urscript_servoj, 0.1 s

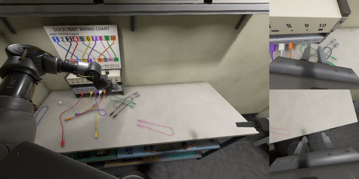R joints 127 71 -123 128 -65 -4 -55, 473 -400 244, 41 14 -90, 34 -94 1, 50. L joints 102 47 -121 111 -47 -37 -30, 617 336 152, 64 6 -76, 9 -100 0, 24. Torso joints 815. Base. Camera 129 23 655, 70 21 -69, 29 -96 0
servoj([2.2224, 1.2429, -2.1418, 2.2329, -1.1266, -0.0737, -0.9603]) # right
rq_move(139) # right
servoj([1.7734, 0.8206, -2.1188, 1.9373, -0.8262, -0.6462, -0.5208]) # left
rq_move(200) # left
set_torso([0.815])
set_base([0.000, 0.000, 0.0000])

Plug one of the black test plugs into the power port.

servoj([2.2225, 1.2438, -2.1418, 2.2328, -1.1266, -0.0736, -0.9610]) # right
servoj([1.7738, 0.8102, -2.1188, 1.9457, -0.8495, -0.6594, -0.4798]) # left
set_base([0.000, 0.000, -0.0002])
